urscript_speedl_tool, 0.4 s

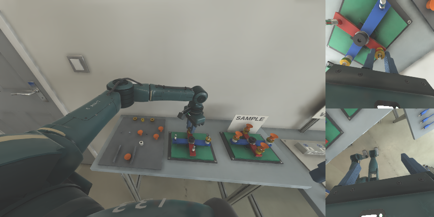R 380 248 70, 0 100 0, 91 0 -42, 110. L 148 438 395, 0 100 0, -36 0 93, 26. Base. Camera 506, 0 61 80, 100 0 0

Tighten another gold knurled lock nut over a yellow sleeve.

speedl(in_tool([0.000, 0.000, 0.000, 0.00, 0.00, 0.00]), a=5) # right
rq_move(0) # right
speedl(in_tool([0.001, -0.002, -0.003, 0.00, 0.00, -0.54]), a=5) # left
rq_move(172) # left
set_base([0.000, 0.000, 0.000])
